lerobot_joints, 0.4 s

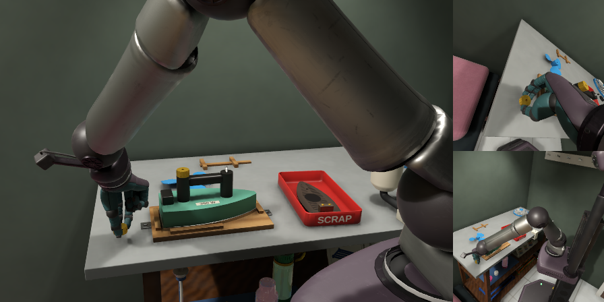R joints -61 47 -34 94 -20 35 89, 545 236 39, 0 0 -100, 82 -57 0, 17, tips 14 29 124, 24 62 126, 6 60 125, -9 40 60, -21 39 55. Torso joints 621. Base. Camera -133 435 426, 79 -52 -32, -54 -84 1
{"j1.pos": -61.2, "j2.pos": 47.1, "j3.pos": -34.2, "j4.pos": 93.9, "j5.pos": -19.6, "j6.pos": 34.5, "j7.pos": 88.8, "grip.pos": 18, "thumb_x.pos": 14.4, "thumb_y.pos": 29.0, "thumb_z.pos": 124.2, "index_x.pos": 23.7, "index_y.pos": 61.7, "index_z.pos": 126.0, "middle_x.pos": 6.3, "middle_y.pos": 60.4, "middle_z.pos": 124.9, "ring_x.pos": -9.5, "ring_y.pos": 39.9, "ring_z.pos": 60.4, "little_x.pos": -20.5, "little_y.pos": 39.4, "little_z.pos": 55.1, "t1.pos": 621.2, "forward.pos": 0.0, "left.pos": 0.0, "turn_left.pos": 0.0}

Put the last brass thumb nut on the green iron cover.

{"j1.pos": -45.0, "j2.pos": 28.7, "j3.pos": -19.3, "j4.pos": 103.1, "j5.pos": -26.1, "j6.pos": 18.7, "j7.pos": 52.7, "grip.pos": 2, "thumb_x.pos": 16.4, "thumb_y.pos": 46.9, "thumb_z.pos": 118.2, "index_x.pos": 21.9, "index_y.pos": 50.5, "index_z.pos": 121.9, "middle_x.pos": 5.4, "middle_y.pos": 54.4, "middle_z.pos": 121.9, "ring_x.pos": -9.5, "ring_y.pos": 40.9, "ring_z.pos": 57.4, "little_x.pos": -21.0, "little_y.pos": 40.4, "little_z.pos": 51.9, "t1.pos": 621.2, "forward.pos": 0.0, "left.pos": 0.2, "turn_left.pos": 0.0}
